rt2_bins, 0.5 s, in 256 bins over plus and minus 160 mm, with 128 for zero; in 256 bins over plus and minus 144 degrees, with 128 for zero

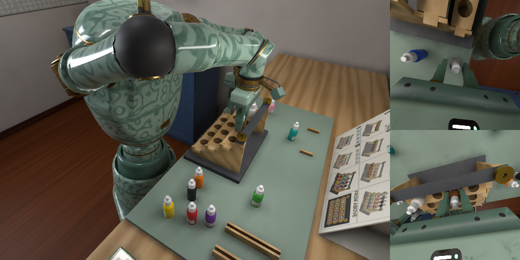R 465 -19 959, 0 0 -100, 0 -100 0, 24. L 365 184 874, 0 -24 -97, -100 0 0, 36. Base. Camera 621 -536 1347, -40 67 -63, 85 53 2

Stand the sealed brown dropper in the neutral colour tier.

0 127 128 122 128 128 128 170 128 128 128 128 128 128 206 128 128 128
